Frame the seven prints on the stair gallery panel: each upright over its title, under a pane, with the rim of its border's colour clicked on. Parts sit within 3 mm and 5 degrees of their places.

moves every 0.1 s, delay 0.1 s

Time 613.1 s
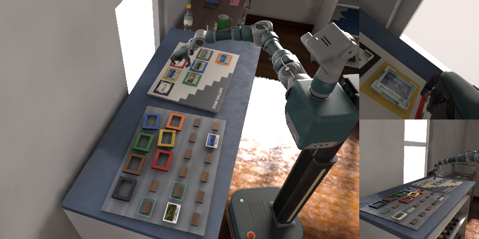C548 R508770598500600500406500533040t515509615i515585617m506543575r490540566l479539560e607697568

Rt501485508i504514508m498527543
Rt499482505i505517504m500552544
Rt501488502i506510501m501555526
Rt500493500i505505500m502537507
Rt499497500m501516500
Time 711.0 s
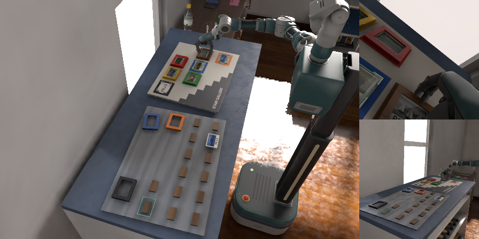C548 R545773638500600500406500534054t514511624i524581626m506579624r490540566l479539560e647716616

R503498498t501489502i500513501m500516502
R502490498t500480500i500520500m500522501r500500501
R501486496t500480498i500516499m500524500
R498482486m500511499
R495481474t500496499i500502499
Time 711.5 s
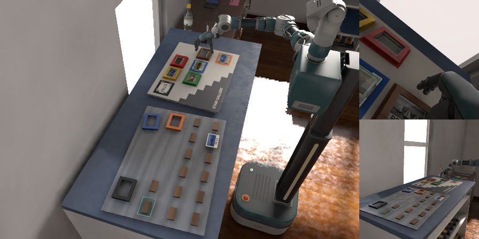C548 R545770637501600500406501534095t515492624i524602626m506603625r490540566l479539559e649714617

R489486461t500499500
R485493451500499500500m500499500e487504498
R484498446500498500500e483506497
R484499445e481508496
R485500445500499500500
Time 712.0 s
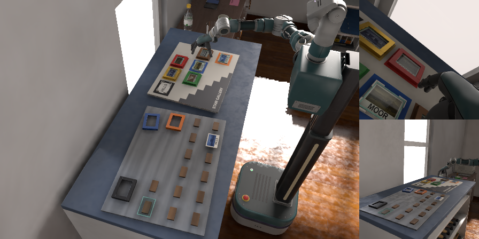C548 R538765614500600500405500532096t515490624i524603625m506603625r490540566l479539559e642717615

R484500445
R484500445500499500500
R484500445500498500500
R484500445
R484500445501499500500
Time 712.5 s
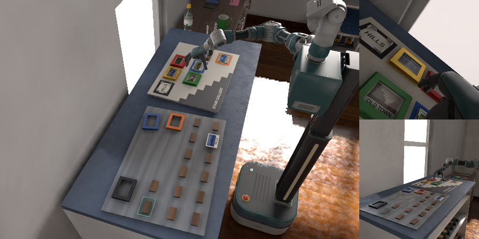C548 R528765584500600500405500530096t515490624i524603625m506603625r490540566l479539559e626724609

R485500445501499500500e464509481
R485499444500498500500
R484499445
R484500445500499500500
R484500445500499500500
